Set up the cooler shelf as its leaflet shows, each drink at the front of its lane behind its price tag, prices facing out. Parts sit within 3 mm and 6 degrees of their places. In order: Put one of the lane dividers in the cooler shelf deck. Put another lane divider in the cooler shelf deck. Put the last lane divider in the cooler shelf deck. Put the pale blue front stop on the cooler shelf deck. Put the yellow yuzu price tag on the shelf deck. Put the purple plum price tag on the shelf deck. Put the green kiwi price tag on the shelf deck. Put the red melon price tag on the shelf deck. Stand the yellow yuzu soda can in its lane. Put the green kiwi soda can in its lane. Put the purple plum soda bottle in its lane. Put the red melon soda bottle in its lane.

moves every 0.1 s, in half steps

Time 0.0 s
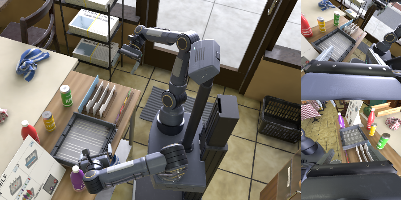C552 R484820549457546422413503549110e564763549 L462817425493549587595477521110e540766392

R502498499 L502498499500500500460
L500506515498502501460
L501518541499506503460
R503500501 L499530571498512505500
L495540588496514506460
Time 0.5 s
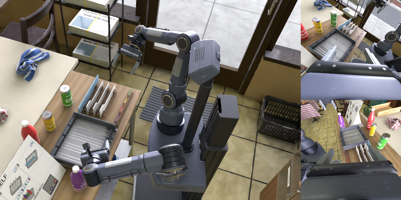C552 R484820549457546422413503549110e564763549 L462822436497551586596479516081e538767392

L495544596494516507460
L495546603494518507460
L496546605495518509467
L494544599497516508500
L494546601497516508500
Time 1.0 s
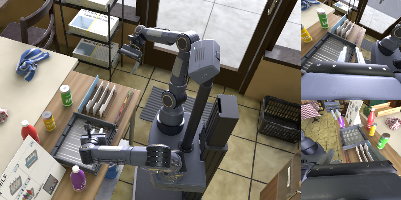C552 R484820550457546422413503549110e564763549 L460834463507554584599486501026e526769393

L494546601497516508500
L495546603497516508500
L494544601497516508500
L494544599497514508500
L493546602497516508500
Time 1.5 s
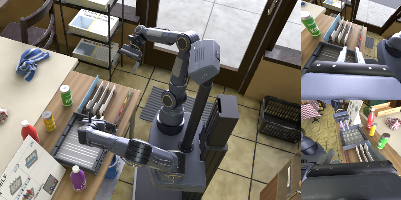C552 R484820550457546422413503549110e564763549 L458847490516557580599492487026e507776401

L493546602498516510500
L493548602498516510500
L495548598498514510500
L496550596500516509500
L498548575499512507500
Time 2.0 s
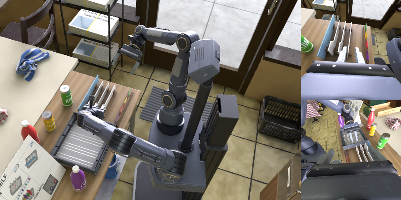C552 R484820550457546422413503549110e564763549 L457860516523560576596499472026e491786418

L501546548500506504500
L502534525
hold
L502500499500500500500
hold
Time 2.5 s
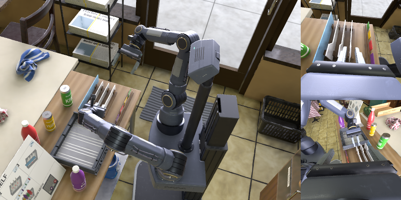C552 R484820550457546422413503549110e564763549 L457865521524561576595500470026e486790424

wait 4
L503496497
hold
hold
L502500499
L503512507
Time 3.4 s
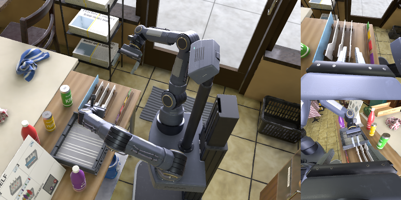C552 R484820550458546422413503549110e564763549 L457866521524561576595500470026e486790424

L506524515501500502500
L511534524
L510536528
L510532526
L508522518
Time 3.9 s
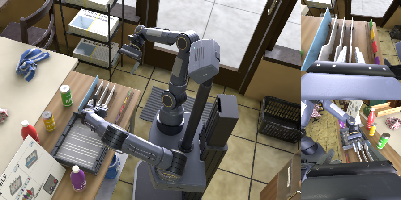C552 R484820550458546422413503549110e564763549 L459874527524561576595500470026e483795428

L507510510
hold
L502500499
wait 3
L501498497500500500474
hold
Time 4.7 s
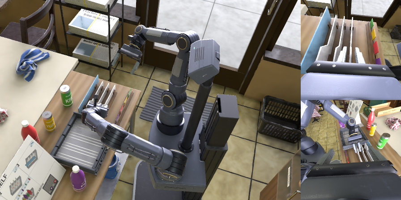C552 R484820550458546422413503549110e564763549 L459875528523561576595500470026e482796430

hold
hold
hold
hold
hold
hold
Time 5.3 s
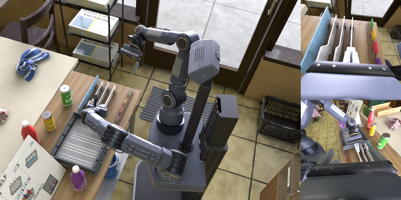C552 R484820550458546422413503549110e564763549 L459875528523561576595500470004e482796430

L504474498e506490493
L502448499500498500500
L500432496500486500500
L496428491500472500500
L493432479500464500500
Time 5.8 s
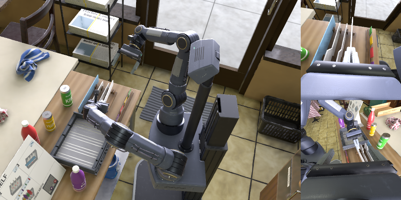C552 R484820550458546422413503549110e564762549 L459863528516561578598500480004e488788426

L491440471500464500500
L490452458501462502500
L490462448501462502500
L490474432502462499500
L487482422502462499500
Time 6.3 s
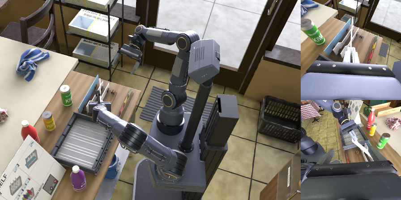C552 R484820550458546422413503549110e564762549 L456852516488561579599500514004e503775416

L489492415500462500500
L488496409500462500500
L488498409500462500500
L487498407500462500500
L489500406500462500500
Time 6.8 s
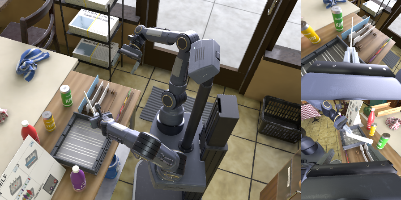C552 R484820550458546422413503549110e564762549 L452851493462560570588500548004e516770404

L489500406500462500500
L490500408500462500500
L490498408500462500500
L489500406500460500500
L490502408500462500500
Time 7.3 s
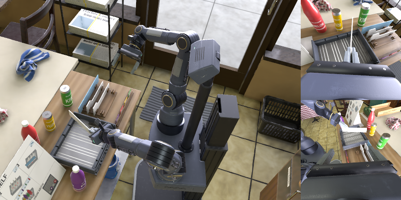C552 R484820550458546422413503549110e564763549 L449851468440560553566500575004e529768394

L492508412500462500500e537494490
L494514422498462501500e523496497
L494524433498460501500
L495536445500464500500
L496544467500474500500
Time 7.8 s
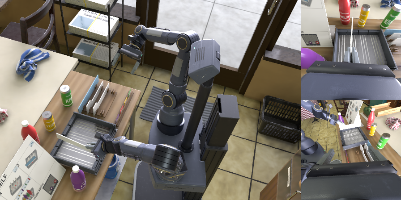C552 R484820550458546422413503549110e564763549 L446856449426561529536500593004e532768391

L500544485500486500500
L501526497
L503510501500498500500
hold
hold
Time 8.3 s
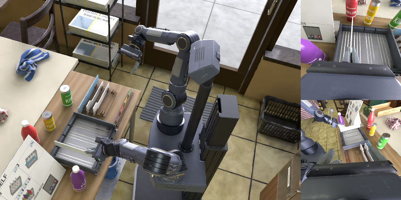C552 R484820550458546422413503549110e564763549 L446862447424561524530500595004e525771389

hold
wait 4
L503506501
L503514501
L500518500
L498516501
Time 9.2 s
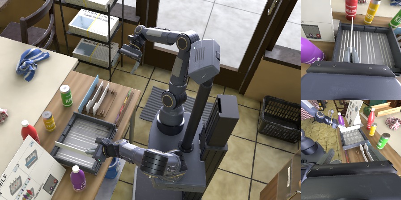C552 R484820550458546422413503549110e564763549 L446865448424561524530500595004e522773389

L498514501
L498514501
L500522500
L502528499
L504526498
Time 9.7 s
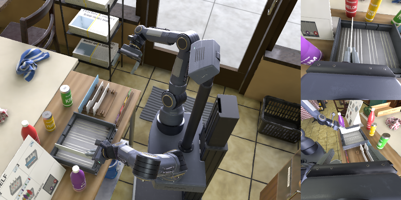C552 R484820550457546422413503549110e564763549 L445871448424561524530500595004e515778387

L504518498
hold
L502502499
hold
hold
L502498499503500501523
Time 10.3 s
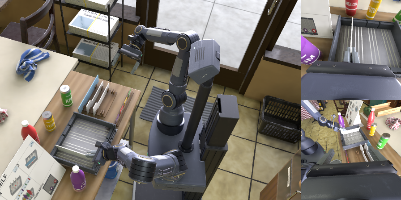C552 R484820550458546422413503549110e564763549 L446873448424561524530500595004e512780386

hold
L503498501500500500500
hold
hold
hold
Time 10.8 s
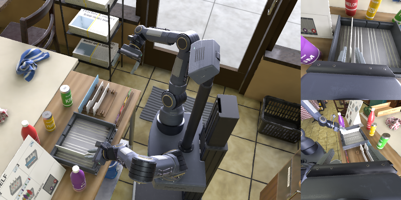C552 R484820550458546422413503549110e564763549 L446873448424561524530500595027e512780386

hold
hold
L513480494
L525458491
L527432492
L522420495
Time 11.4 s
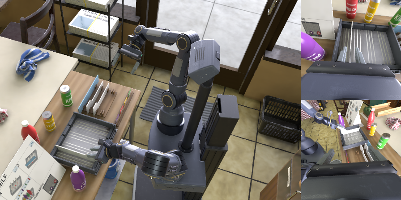C552 R484820549458546422413503549110e564763549 L450863446424561524530500595027e524773388

L512428497
L505446498
L501472497
hold
L500498500
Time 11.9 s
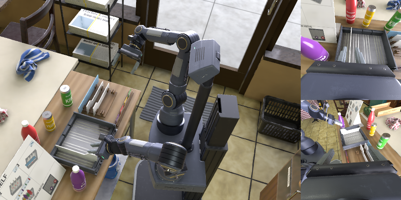C552 R484820550458546422413503549110e564763549 L451854446424561524530500595027e539766393

hold
hold
hold
L498498505500502500500
L491494524503510501500
L480490548504520500500
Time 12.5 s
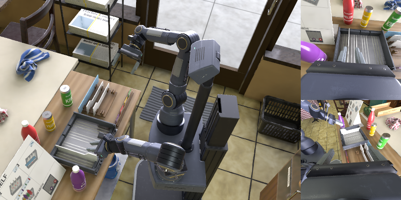C552 R484820550457546422413503549110e564763549 L449853450425560528534499594027e537766393

L471486572507530501500
L465482594510542502500
L465480609510550502500
L466478625510558502500
L473482632508564503500
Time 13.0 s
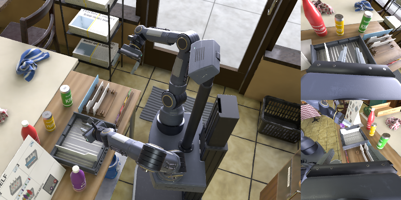C552 R484820550457546422413503549110e564763549 L440849477444556561570493571027e520771394

L482490633507568506500e402542530
L493500628505570507500e399552534
L503512619501570506500e401556544
L515524607499566507500e411556557
L522536593496562506500e421556564
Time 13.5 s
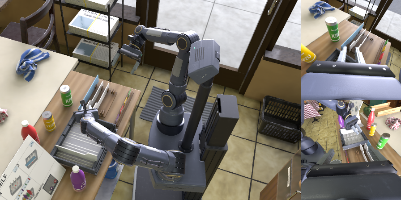C552 R484820550457546422413503549110e564763549 L440852509487554583598497517027e496783406

L525542576493558505500
L527544560493552505500
L527544547493546505500
L524540535493538503500
L521532523495528502500
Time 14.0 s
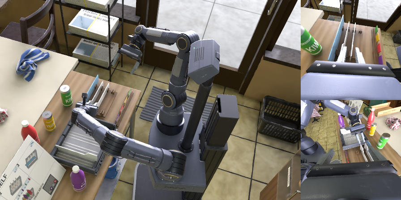C552 R484820550457546422413503549110e564763549 L446863522520559578597500475027e482796421

L515520513496516502500
L508508503498508501500
L502502499
hold
L502498499
hold
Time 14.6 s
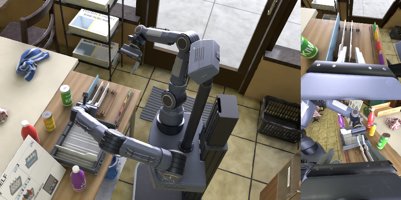C552 R484820550457546422413503549110e564763549 L447866524524560576595500470027e480799425

L503504503
L505518511
L509530520
L512536527
L512534527
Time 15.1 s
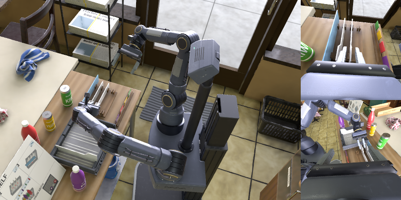C552 R484820550457546422413503549110e564763549 L449872529524560576595500470027e479802428

L509528525
L505516515
hold
hold
hold
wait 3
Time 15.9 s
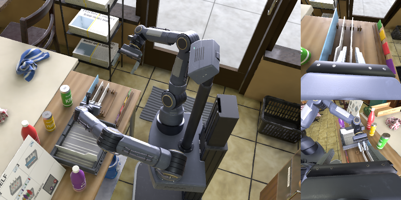C552 R484820550458546422413503549110e564763549 L449875532524560576595500470027e477805431

hold
hold
hold
L503498497500500500474
hold
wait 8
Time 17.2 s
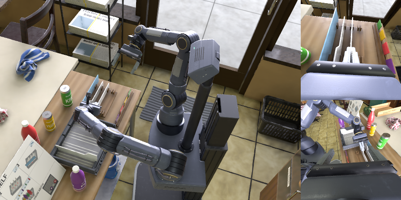C552 R484820550458546422413503549110e564763549 L450875531524560576595500470004e477804431

L502474499
L501450497501498502500
L498434496501486502500
L498434495500472500500
L497438488502464499500
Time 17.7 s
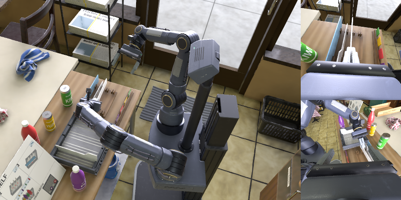C552 R484820550458546422413503549110e564763549 L449864531516561578598500480004e483795428

L497444479502462499500
L499452468500462500500
L501460458500462500500
L501470449500462500500
L502480440500462500500
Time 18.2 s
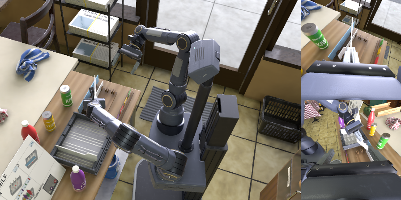C552 R484820550458546422413503549110e564763549 L448852522488560579599500515004e496780420

L503488433500462500500
L504494426500462500500
L506498421500462500500
L508498420500462500500
L507498418500462500500
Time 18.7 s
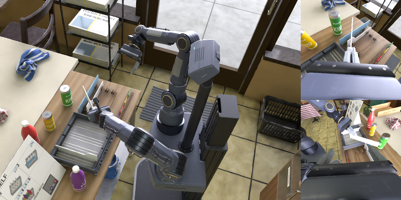C552 R484820550458546422413503549110e564763549 L449851503461560570587500548004e510771410

L506500421500462500500
L506500419500462500500
L507500418498462501500
L508502420497462499500
L508504424500462500500
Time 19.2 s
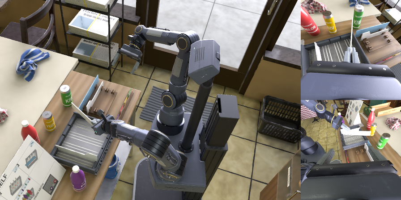C552 R484820550458546422413503549110e564763549 L450851482440560552566500575004e525766405

L507510427500460500500e536488502
L507516436500462500500
L505526447500462500500
L503538457500464500500
L502544475500474500500
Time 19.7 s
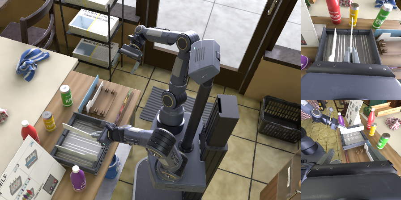C552 R484820550458546422413503549110e564763549 L451857466426560529536500593004e527765406

L502540490500488500500
L501526497500496500500
L502510499
hold
hold
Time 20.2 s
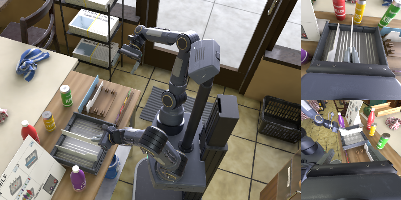C552 R484820550458546422413503549110e564763549 L451863465424560524530500595004e521766409

hold
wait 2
L503504501500498500500
L503512501
L503516501
L500516500
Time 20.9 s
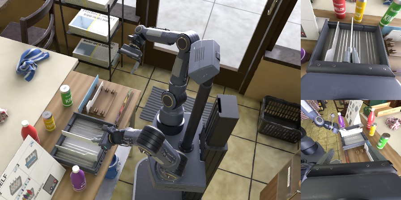C552 R484820550458546422413503549110e564763549 L452866466424561524530500596004e519767410

L498514501
L497514499
L499520498
L502528499
L504526498
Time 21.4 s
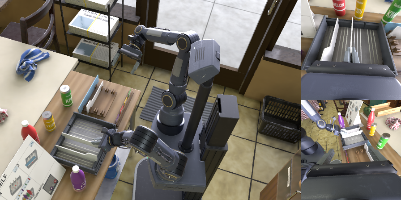C552 R484820550457546422413503549110e564763549 L451872466424561524530500596004e512770412

L504518498
L504510498
hold
L502500499
hold
L502500499500500500523
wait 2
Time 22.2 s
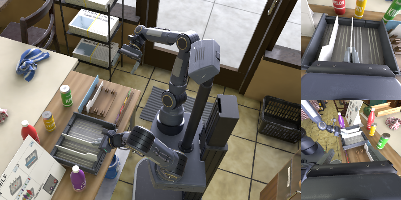C552 R484820550458546422413503549110e564763549 L451873466424560524530500596004e509772412

hold
hold
hold
hold
hold
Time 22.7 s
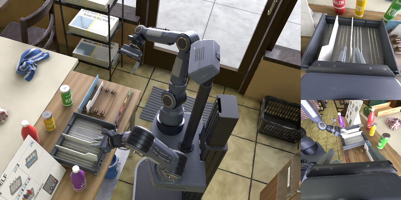C552 R484820550458546422413503549110e564763549 L451874466424560524530500596027e509772412

hold
L504496498
L513480494
L525458491
L526432490
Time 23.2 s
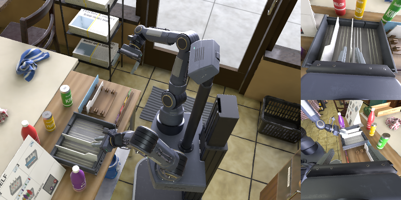C552 R483820550458546422413503549110e564763549 L453869465424560524530500596027e515769411

L521420493
L512426497
L504446498
L500470500
L502490499
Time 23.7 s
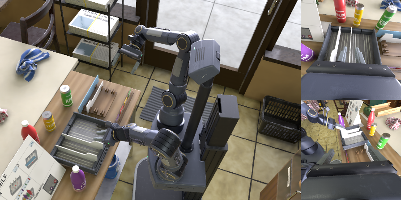C552 R484820550458546422413503549110e564763549 L456854464424560524530500596027e533763405

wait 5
L502500499
hold
L502500499
hold
hold
L500498500
L496498511500504500500
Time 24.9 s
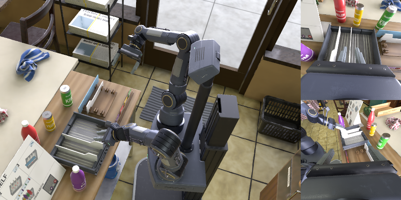C552 R484820550458546422413503549110e564763549 L456854464424560524530500595027e533763405

L490498526502510499500
L480496548502518499500
L473492567504526498500
L467492584503534497500
L466492596503540497500
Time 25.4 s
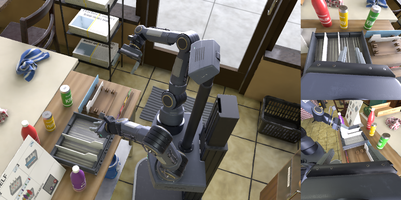C552 R484820550457546422413503549110e564763549 L449853481433562541550497587027e525765409

L465490608505548498500
L466492611506552499500
L470494610504556500500
L474496608503558501500
L478500599502560504500
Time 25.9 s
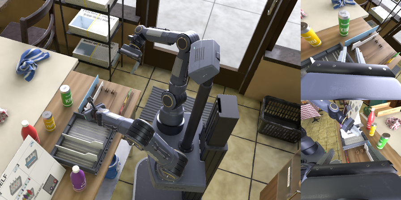C552 R484820550457546422413503549110e564763549 L441852510460560569584495553027e509771420

L484506588502562504500
L487514569502560504500e422560526
L492518556502558505500e427564524
L494524540502552505500
L497526528502550504500
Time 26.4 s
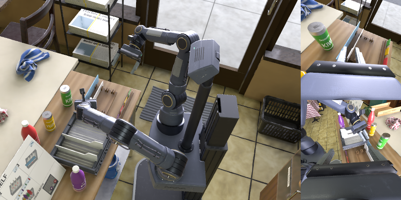C552 R484820550457546422413503549110e564763549 L438858526497559581600498504027e491785429

L498528516501546502500
L500528504501538502500
L502526499499532503500
L503520497499524503500
L502516495501518502500
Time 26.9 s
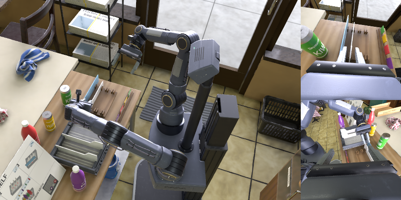C552 R484820550457546422413503549110e564763549 L437864527521560577597500474027e481798435

L502512495500512500500
L503506497500508500500
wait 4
L501498497
hold
hold
L504510505
